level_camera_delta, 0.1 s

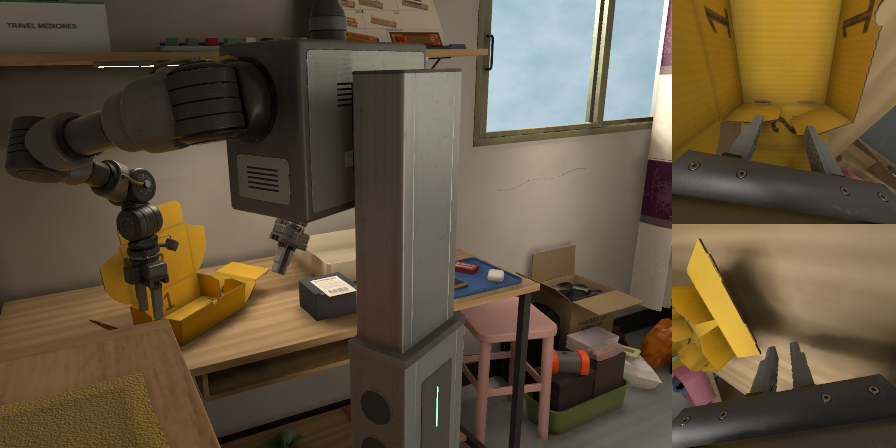R -175 532 1445, -34 86 -38, 58 51 64, 17. L -438 511 1143, 0 100 0, 74 0 -67, 54. Base. Camera 593, -1 27 96, 100 3 0

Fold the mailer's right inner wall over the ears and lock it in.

R487519488499500502500 L499502499500500500499 B500500500
